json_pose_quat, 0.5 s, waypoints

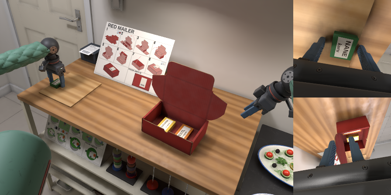R 806 -295 220, 2 50 -87, -100 4 0, 30. L 739 636 26, 0 0 -100, 0 100 0, 74. Base. Camera -3 -335 817, 69 39 -61, 52 -85 4
{"right": {"position": [0.806, -0.295, 0.220], "rotation": [0.187, -0.669, 0.697, 0.180], "gripper": 0.030}, "left": {"position": [0.739, 0.636, 0.026], "rotation": [0.001, -0.001, -1.000, 0.001], "gripper": 0.074}, "base": [0.000, 0.000, 0.000]}

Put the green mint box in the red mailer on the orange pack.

{"left": {"position": [0.739, 0.636, 0.025], "gripper": 0.047}}
